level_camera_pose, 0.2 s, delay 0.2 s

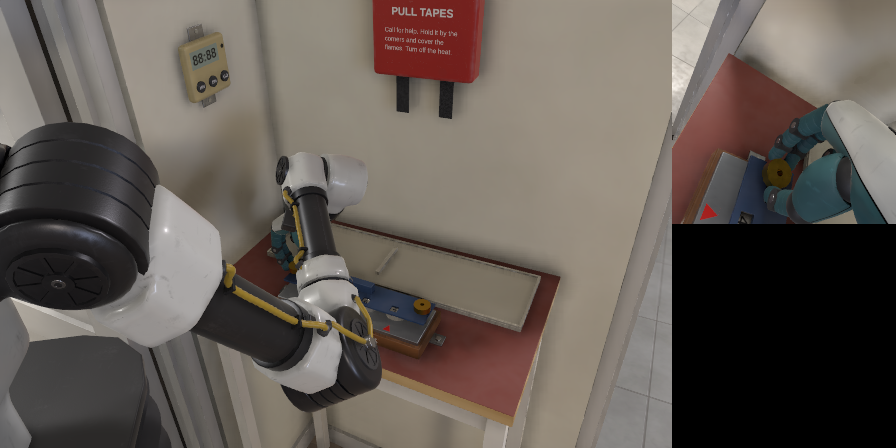R -110 592 785, 0 100 -1, -79 1 61, 21, tips 14 28 125, 25 64 126, 6 64 126, -10 40 66, -21 39 60. Base. Camera 1525, -4 54 84, 100 6 0
R473648446500600499421501561021t500500500i500500500m500500500r500500500l500500500 B500500500

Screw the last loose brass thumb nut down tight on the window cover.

R473648446500600500491500600006t504516494i498495497m500495496r500500497l500500497
